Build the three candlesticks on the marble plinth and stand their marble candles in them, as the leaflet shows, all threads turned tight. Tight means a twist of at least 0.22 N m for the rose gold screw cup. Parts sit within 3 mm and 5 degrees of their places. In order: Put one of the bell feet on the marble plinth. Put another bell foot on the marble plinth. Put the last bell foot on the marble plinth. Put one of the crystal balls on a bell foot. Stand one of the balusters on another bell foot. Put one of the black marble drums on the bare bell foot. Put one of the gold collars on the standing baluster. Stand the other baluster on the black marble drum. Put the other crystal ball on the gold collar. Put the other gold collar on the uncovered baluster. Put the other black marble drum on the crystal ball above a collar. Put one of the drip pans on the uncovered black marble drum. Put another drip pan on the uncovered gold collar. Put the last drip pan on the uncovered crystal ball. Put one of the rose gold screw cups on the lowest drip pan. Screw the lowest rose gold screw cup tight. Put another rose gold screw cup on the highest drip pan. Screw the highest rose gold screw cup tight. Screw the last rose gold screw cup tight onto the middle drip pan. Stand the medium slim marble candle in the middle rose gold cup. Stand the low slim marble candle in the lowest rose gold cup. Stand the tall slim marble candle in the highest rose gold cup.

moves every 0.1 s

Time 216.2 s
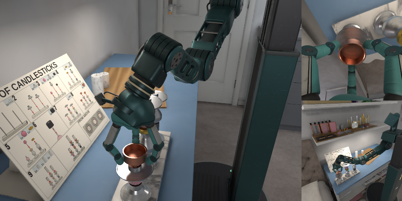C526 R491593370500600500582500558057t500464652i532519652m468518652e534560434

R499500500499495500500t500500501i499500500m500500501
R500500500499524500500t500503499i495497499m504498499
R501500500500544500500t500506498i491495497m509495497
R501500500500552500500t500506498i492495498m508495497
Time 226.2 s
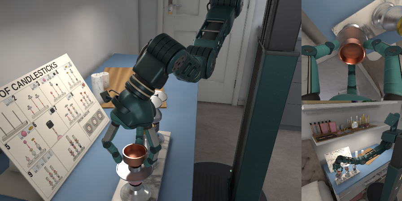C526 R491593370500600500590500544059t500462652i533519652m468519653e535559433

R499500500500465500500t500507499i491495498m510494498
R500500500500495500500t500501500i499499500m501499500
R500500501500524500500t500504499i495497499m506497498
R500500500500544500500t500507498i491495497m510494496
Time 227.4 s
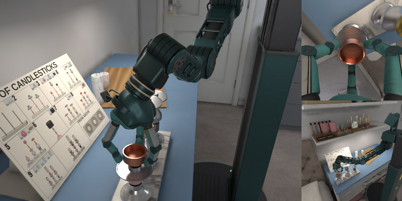C526 R491593370500600500590500543059t500462652i533519652m467519652e535558433

R499500500499465500500t500507499i492495498m509495498
R500500500500495500500t500499500i499500500m501500500
R500500500500524500500t500503499i496497499m505497499
R501500500500544500500t500506498i491495498m510495497
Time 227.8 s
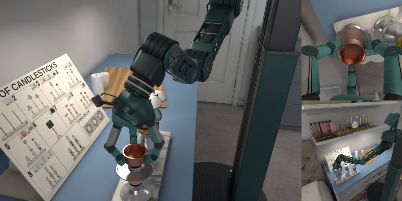C526 R491593370500600500583500555055t500464652i531518652m469518652e534560434

R500500500500552500500t500506499i492495498m508495498
R500499500500548500500t500501500i498499500m502499500
R500499500500535501500t500498500i501501500m499501500
R500499500500506501500t500497500i502501500m498501500
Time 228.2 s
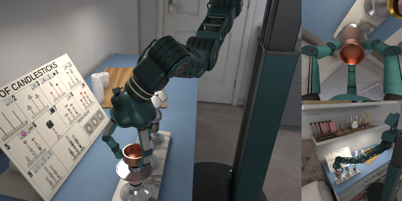C526 R491593370500600499600500494055t500465652i531518652m469518652e536549428

R500500500501476500500t500497500i502501500m498501500
R500501500501456500500m498501500
R500500500500449500500t500502500i498499500m501499500
R500500501499452500500i496498499m504498499
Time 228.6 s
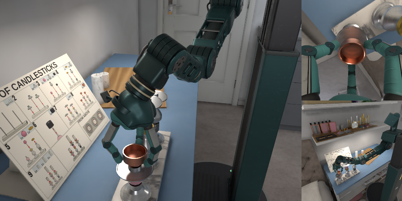C526 R491593370500600500590500543059t500462652i533519652m468519652e535558433

R499499501499461500500t500506499i491495498m509495498
R499500501500478500500t500509498i487493496m513493496
R499500500
hold
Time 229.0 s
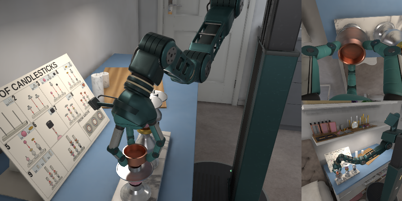C526 R491593370500600500569500573052t500466652i531518652m471517652e533562436

hold
R499500500500515500500i489494497
R499500500500532500500t500506498m510494497
R500500500500546500500i490494497
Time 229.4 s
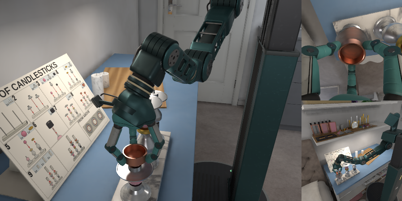C526 R491593370500600500583500556052t500466652i530518652m470517652e534560434

R500500500500552500500t500505499i493496498m508496498
R500500500500548500500t500502500i497499500m503499500
R500499500501537501500t500499500i501500500m499500500
R500499500501509501500t500499500i501501500m499501500
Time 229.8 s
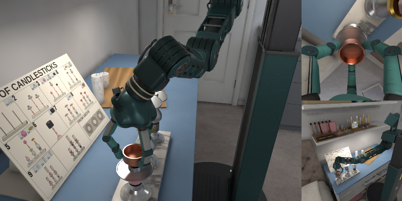C526 R491593370500600500600500494054t500465652i531518652m470518652e536548428

R500500500500479500500t500498500i502501500m498501500
R500501500500457499500
R500500500500448500500m500500501
R499500500499451500500t500504499i495497499m505497499
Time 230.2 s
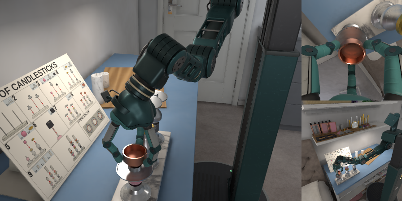C526 R491593370500600500591500542058t500463652i533519652m468518652e535558433

R499500501499463500500t500508498i490494497m510494497
R499500501500492500500t500501500i499499500m501500500
R500500501500521500500t500500501i498499500m503498500
R500499500500543500500t500504500i494496499m508495498
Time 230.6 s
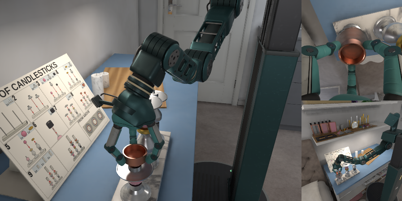C526 R491593370500600500583500556055t500464652i531518652m469518653e534560434

R500500500500552500500t500505499i493496498
R500500500500549501500t500502499i498499499m502499499
R500499500500537501500t500499499i501501500m498501500
R500499500500508500500t500498500i502501500m498501500
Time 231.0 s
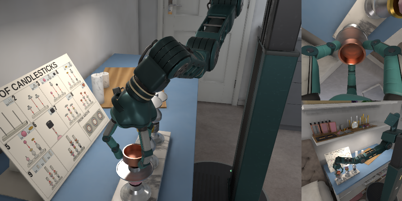C526 R491593370500600500600500494055t500464652i531518652m470518652e536549428

R500499500500478500500t500498500i502501500m497502500
R500501501500457500500m498501500
R500500501500449500500t500502500i498499500m501499500
R499500500500451500500t500502500i497498500m504498499
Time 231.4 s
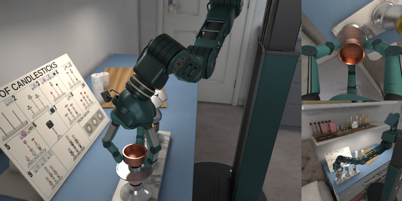C526 R491593370500600500591500542059t500463652i533519652m467519652e535558433

R499499500500463500500t500506499i492496498m509495498
R499500500500492500500t500499500i499500500m501500500
R500500500500522500500t500503500i495497499m505497499
R501500500500543500500t500506499i491495498m510494497
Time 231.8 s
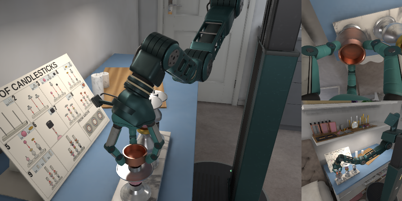C526 R491593370500600500583500556055t500464652i531518652m469518652e534560434

R500500500500551500500t500509498i488493497m512493496
R500500500500549500500t500505499i492496498m508495498
R500500500500538501500t500499500i499499500m501499500
R500499500500509501500t500495500i503502500m496502500
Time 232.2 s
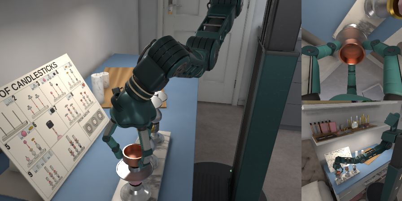C526 R491593370500600500600500494053t500465652i531518652m470517652e536548428

R500500499500479500500i504502500m496502500
R500501500500457500500t500496500m496503500
R500500501500448500500t500503500i498499500m502499500
R499499501500451500500t500503500i496498500
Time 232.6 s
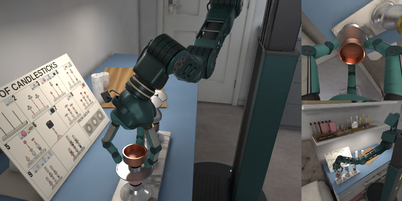C526 R491593370500600500591500542061t500461652i534519652m466519652e535558433

R499499500500463500500t500506499i492495498m509495498
R499500500500492500500t500502500i498499500m502499500
R500501500500522500500t500503499i496498499m504498499
R500500500500543500500t500506499i492495498m508495498
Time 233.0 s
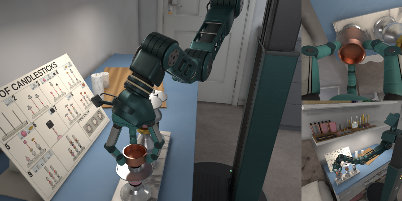C526 R491593370501600500583500556055t500465652i531518652m469518652e534560434

R500500500500551500500
R500500500500549501500t500502500i498499500m502499500
R500500500500538501500t500499500i501501500m499501500
R500500500500508501500t500498500i502501500m498501500
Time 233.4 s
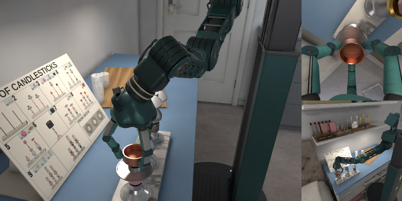C526 R491593370500600499600500494054t500465652i531518652m469518652e536548428

R500500500500478500500t500497500i502501500m497502500
R500500500500457500500i502501500
R500500500500449500500t500502500i498499500m502499500
R499500501500452500500i496498499m504498499
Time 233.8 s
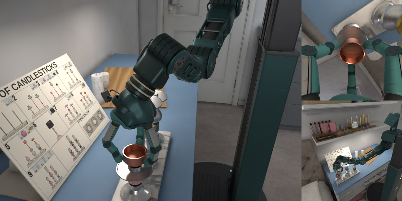C526 R491593370500600500591500542059t500463652i533519652m467519652e535558433

R499500501500463500500t500507499i491495498m509495498
R499499500500492500500t500510497i487493496m512493496
R500500500500521500500m512493496
R500500500500542500500t500507498
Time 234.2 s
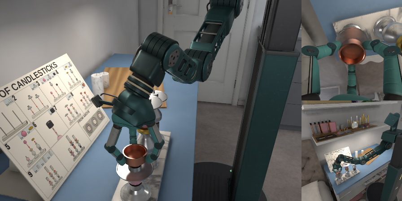C526 R491593370500600500583500556052t500466652i530517652m470517652e534560434

R500500500500551500500t500505499i492496498m508495498
R500499500500549501500t500502500i497499500m503499500
R500499500500538501500t500499500i501500500m499500500
R500499500500509500500t500499500i501501500m499501500
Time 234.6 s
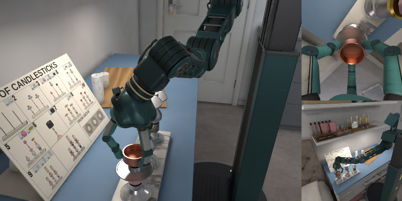C526 R491593370500600500600500494054t500465652i531518652m469518652e536548428

R500500500500479500500t500498500i501501500m498501500
R500501500500457500500t500498500i501501500m498501500
R500500501500448500500t500501500m501499500
R500499501500451500500t500504499i495497499m505497499
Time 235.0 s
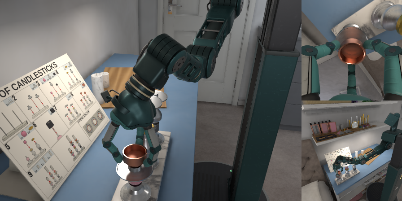C526 R491593370500600500591500542058t500463652i533519652m468519652e535558433

R499500500499463500500t500508499i490494498m510494498
R499500500499492500500t500510497i487492496m512493496
R500500500500521500500
R500500500501543500500t500508498i490494497m510494497
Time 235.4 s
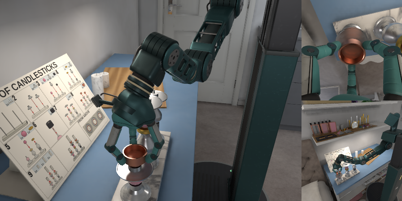C526 R491593370500600500583500556052t500466652i530517652m470517652e534560434

R500500500500552500500t500505499i493496498m507496498
R500500500500549501500t500502500i498499500m502499500
R500500500500538501500t500499500i501500500m499500500
R500500500500509500500t500499500m499501500
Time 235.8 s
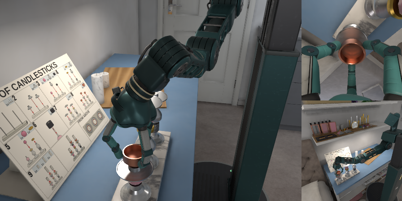C526 R491593370500600500600500494054t500465652i531518652m469518652e536548428

R500500499500479500500t500498500i501501500m498501500
R500500500500457500500t500498500i501501500m498501500
R500500501500448500500t500499500m501499500
R499500501500451500500t500504499i495497499m505497499
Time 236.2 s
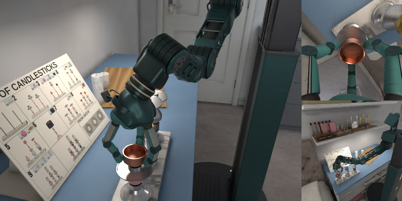C526 R491593370500600500591500542058t500463652i533519652m468519652e535558433

R499500500500460500500t500508498i490494497m510494497
R499500500500477500500t500511497i486492496m512493496
Rt500509498
R499499500499499500500
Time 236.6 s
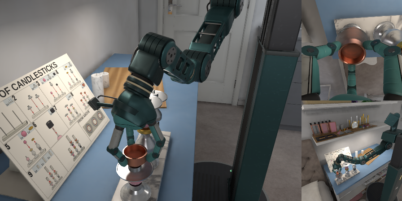C526 R491593370500600500569500572052t500466652i531518652m470517651e533562436

hold
R500499500500500500500
R500499500500503500500t500507498i489494497m510494497
R500500500500515500500t500506498i490495497
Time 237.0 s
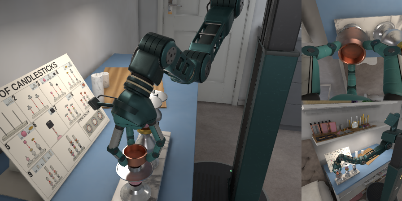C526 R491593370500600500570500572052t500466652i531518652m470517652e533562436

R500500500500530500500m509495498
R500500500501544500500i491495498
R500500500501552500500t500505499i493496498m507496498
R500500500500549500500t500502500i498499500m502499500
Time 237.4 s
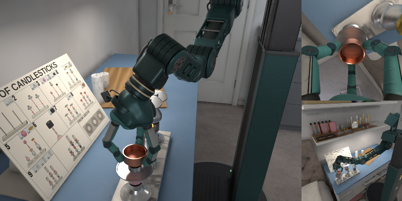C526 R491593370501600500597499523053t500466652i531518652m470517652e535555431

R500499500500537501500t500499500i501500500m499500500
R500499500500508501500t500499500m499501500
R500500500500479500500t500498500i501501500m498501500
R500501501500457499500t500498500i501501500
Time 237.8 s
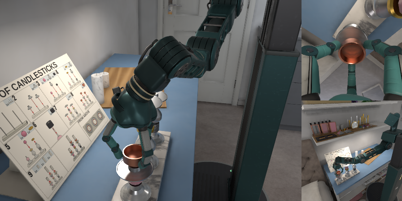C526 R491593370500600500600500506056t500464652i532519652m469518652e536551429

R500500500500448500500t500499500i499500500m500500501
R499500500499451500500t500504499i495497499m505497499
R499499500499463500500t500509498i490494497m510494497
R499500501500492500500t500511498i487492496m513493496
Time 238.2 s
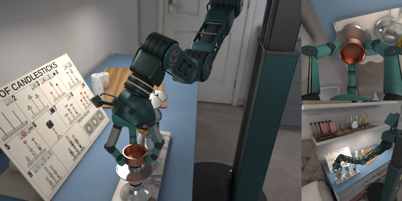C526 R491593370500600500575500566054t500465652i531518652m470517652e533561435

R500500501500522500500
R501500500500543500500t500507498
R500500500500551500500t500505499i492495498m508495498
R500500500500549500500t500502499i497498499m503499499
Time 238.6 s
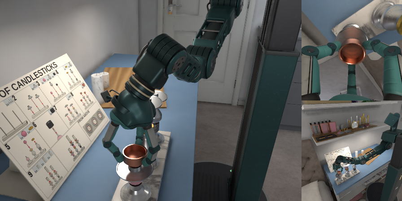C526 R491593370500600499597500523052t500466652i531518652m470517652e535555431

R500499500500538500500t500499500i501500500m499500500
R500499500501508500500t500499500m499501500
R501500500501478500500t500498500i501501500m498501500
R501500501500457500500t500498500i502501500m498501500
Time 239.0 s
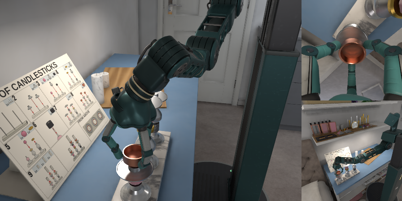C526 R491593370500600500600500507056t500464652i532519652m469518652e536551429

R500500501499449500500t500499500i500500501m500500501
R499500500499452500500t500505499i495497499m506497499
R499500500500463500500t500509498i489494497m511494497
R499500500500491500500t500511498i487492496m513492496
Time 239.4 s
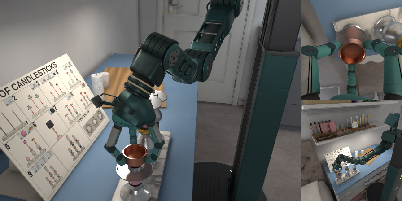C526 R491593370500600500575500566054t500465652i531518652m470517652e533561435

R500500500500521500500t500509498m512493496
R500499500500543500500t500507498
R500499500500552500500t500505499i492496498m508495498
R500499500500549501500t500502499i497499499m503499499
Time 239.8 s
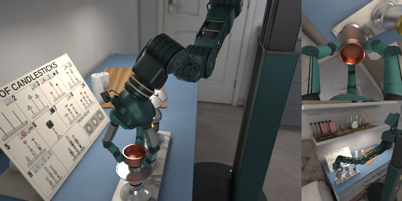C526 R491593370501600500597499523052t500466652i531518652m470517652e535555431

R500499500500537501500t500499500i501500500m499500500
R500499500500509500500t500499500m499501500
R501499500501479500500t500498500i501501500m498501500
R501501501501457500500t500498500i502501500m498501500
